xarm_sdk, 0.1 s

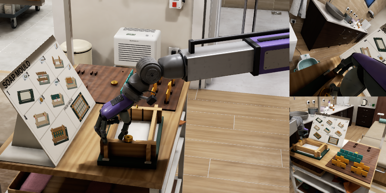R 824 121 84, 0 0 -100, 99 15 0, 34, tips 16 28 120, 24 76 123, 6 76 123, -9 31 78, -18 32 70. Base. Camera 880 1364 851, -11 -89 -45, -99 11 1
arm.set_servo_cartesian([823.7, 121.1, 84.4, 179.9, 0.0, 98.8])
arm.set_gripper_position(307)
arm.move_thumb(16.3, 27.6, 120.1)
arm.move_index(23.6, 76.2, 122.9)
arm.move_middle(6.0, 76.3, 123.0)
arm.move_ring(-8.7, 31.3, 78.3)
arm.move_little(-18.3, 32.0, 70.0)
base.move(0.0, 0.0, 0.0)

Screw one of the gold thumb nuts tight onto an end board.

arm.set_servo_cartesian([804.1, 113.2, 83.3, 179.8, 0.2, 99.1])
arm.set_gripper_position(407)
arm.move_thumb(8.9, 16.1, 121.7)
arm.move_index(23.4, 76.2, 123.1)
arm.move_middle(5.5, 76.7, 122.9)
arm.move_ring(-8.8, 31.1, 77.9)
arm.move_little(-18.0, 32.2, 70.5)
base.move(-0.1, -0.1, 0.0)
